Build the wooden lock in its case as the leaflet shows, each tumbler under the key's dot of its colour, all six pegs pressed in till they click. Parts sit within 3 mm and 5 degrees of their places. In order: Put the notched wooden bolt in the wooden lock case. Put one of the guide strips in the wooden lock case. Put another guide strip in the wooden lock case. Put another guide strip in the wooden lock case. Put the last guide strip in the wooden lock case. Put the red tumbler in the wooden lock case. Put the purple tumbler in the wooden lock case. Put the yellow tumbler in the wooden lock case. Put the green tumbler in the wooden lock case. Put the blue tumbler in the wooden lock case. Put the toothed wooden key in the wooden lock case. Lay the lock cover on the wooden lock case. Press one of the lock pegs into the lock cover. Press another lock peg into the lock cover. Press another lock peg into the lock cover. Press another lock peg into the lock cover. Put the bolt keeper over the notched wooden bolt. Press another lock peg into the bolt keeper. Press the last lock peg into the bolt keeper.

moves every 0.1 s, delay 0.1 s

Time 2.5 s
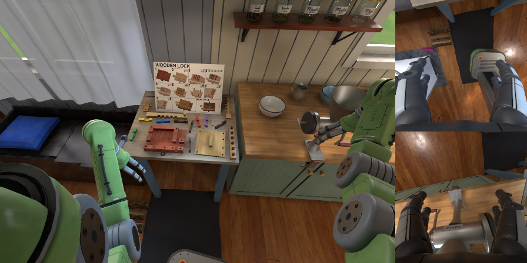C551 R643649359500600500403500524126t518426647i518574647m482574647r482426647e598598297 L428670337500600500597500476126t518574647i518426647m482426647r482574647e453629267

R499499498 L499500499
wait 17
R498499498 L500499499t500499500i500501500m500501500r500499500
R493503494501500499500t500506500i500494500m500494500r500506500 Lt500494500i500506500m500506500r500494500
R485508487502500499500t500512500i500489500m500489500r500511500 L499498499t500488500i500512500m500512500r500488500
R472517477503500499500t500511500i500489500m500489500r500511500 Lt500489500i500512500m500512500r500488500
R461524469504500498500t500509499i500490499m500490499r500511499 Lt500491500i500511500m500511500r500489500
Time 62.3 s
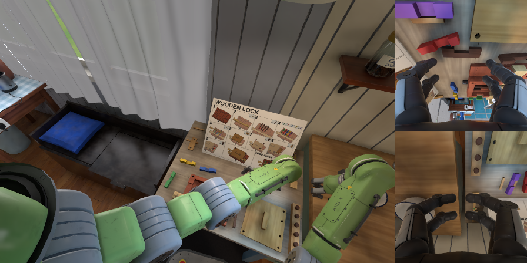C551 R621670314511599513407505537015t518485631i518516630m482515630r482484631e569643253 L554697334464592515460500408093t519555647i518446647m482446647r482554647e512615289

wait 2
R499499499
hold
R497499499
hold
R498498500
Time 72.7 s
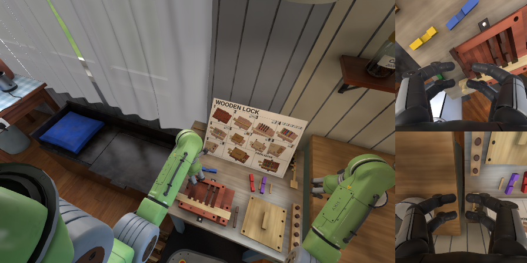C551 R621670314511599513407505537015t518485631i518516630m482515630r482484631e569643253 L495688341500600500567500426025t518524631i518483631m482483631r482517631e463628271

L499500499500481500500t500494500
L499500500500481500500t500500499i500501499m500501499r500499499
L499500500500481500500t500498499i500505498m500505498r500495498
L500501499500481500500t501500500i500501500m500501500r500499500
L500505499501486500500t500497499i500504498m500504498r500496498
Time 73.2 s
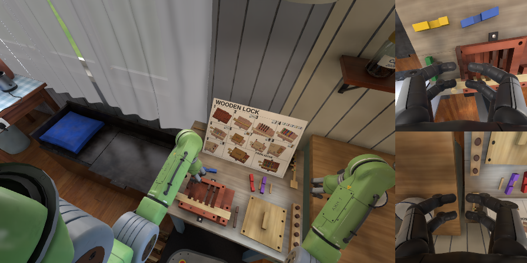C551 R621670314511599513407505537015t518485631i518516630m482515630r482484631e569643253 L495688341500600499588500452018t518519630i518485630m482485630r482515630e463627271

L499509499501493500500t500498501i500498501m500498501r500502501e500506499
L499507499e500506500
L499502499i500497501m500497501
hold
hold
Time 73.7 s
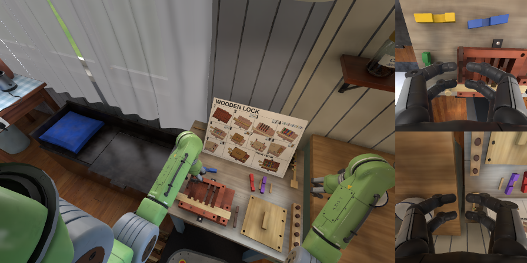C551 R621669314511599513407505537015t518485631i518516630m482515630r482484631e570643254 L495690341500600500593500464015t518516631i518485630m482485631r482515630e463627271

Lr500501500
hold
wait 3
L499507500
L499514501500499499500
L499515501
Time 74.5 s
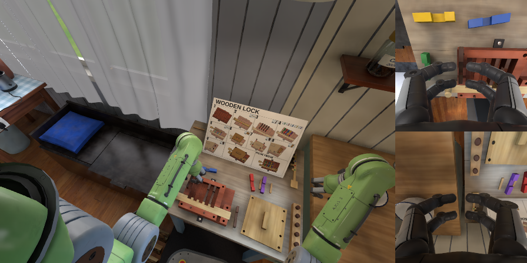C551 R621669314511599513407505537015t518485631i518516630m482515630r482484631e570643254 L495693342500600500593500464016t518516631i518484630m482484631r482516630e463628271

L499513499
L499507499
hold
hold
Lt500497500i500503500m500503500r500497500
Lt500495500i500505500m500505500r500495500
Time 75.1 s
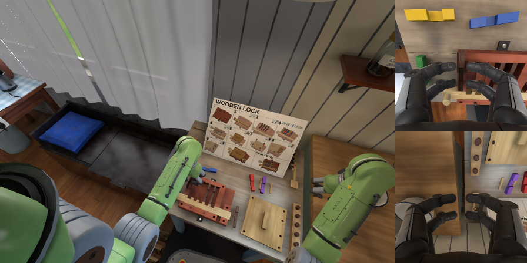C551 R621669314511599513407505537015t518485631i518516630m482515630r482484631e570643254 L494697342500600500594500465016t518516631i518484630m482484631r482516630e463629271

Lt500495500
Lt500496500i500505500m500505500r500495500
L499500499t500496500i500505500m500505500r500495500
Lt500502499i500499500m500501500r500498500
Lt500499498i500504498m500504498r500496498
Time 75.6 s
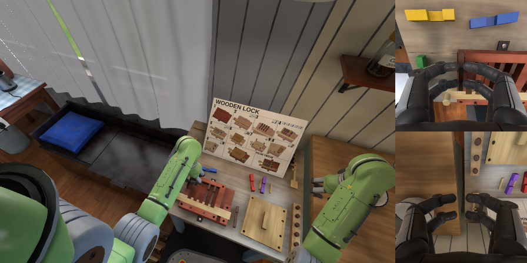C551 R621669314511599513407505537015t518485631i518516630m482515630r482484631e570643254 L494697342500600500594500465006t518510631i518489631m482489631r482511631e463629271

Lt500498497i500505496m500505496r500495496
L500500499
L500494499i500504498r500495497
L502489496499501499500t500497499i500505498m500506497
L512489487496500494500t500497498i500506497r500494497
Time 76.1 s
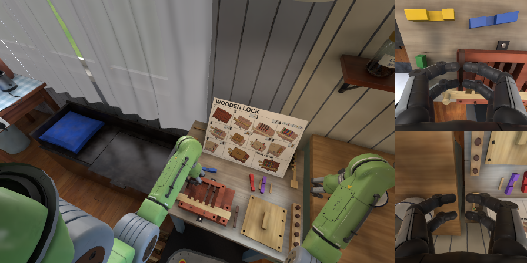C551 R621669314511599513407505537015t518485631i518516630m482515630r482484631e570643254 L495696342500600500594500465005t518511630i518490630m482490630r482511630e463629271

L521494476493500490500t500496498i500507496m500507496r500493496
L522497474493500489500m500508496r500492496
L519500478494500490500t500495497i500508495m500509495r500491495
L512504486496500493500i500509495r500490495
L506507494498500496500
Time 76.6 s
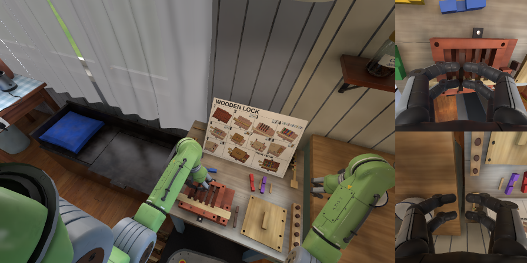C551 R621669314511599513407505537015t518485631i518516630m482515630r482484631e570643254 L504693331515598490592482465005t518511630i518490630m482490630r482511630e462627268

hold
L500501499
hold
hold
hold
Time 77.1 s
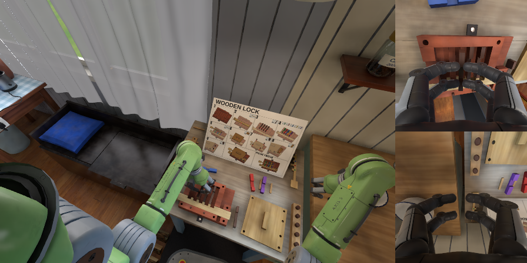C551 R621669314511599513407505537015t518485631i518516630m482515630r482484631e570643254 L506695330519598488591479466005t518511630i518490630m482490630r482511630e462628267

hold
hold
hold
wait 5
L499503500499500499500
L498505501
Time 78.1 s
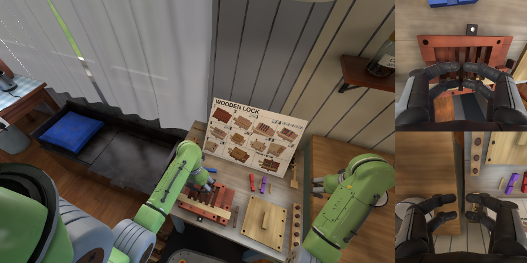C551 R621669314511599513407505537015t518485631i518516630m482515630r482484631e570643254 L506696330519597488591478466005t518511630i518490630m482490630r482511630e462628268

L498504501499499499500t500494496
L499501501
L500501500
L500502500501500500500
L500505499503500499500
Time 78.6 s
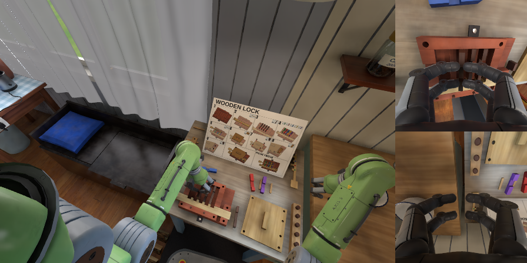C551 R621669314511599513407505537015t518485631i518516630m482515630r482484631e570643254 L506697330520597487591477467005t518511630i518490630m482490630r482510630e462628268

L499507498503500499500
L499508498503500499500
L499508499
L499506499
L499503500
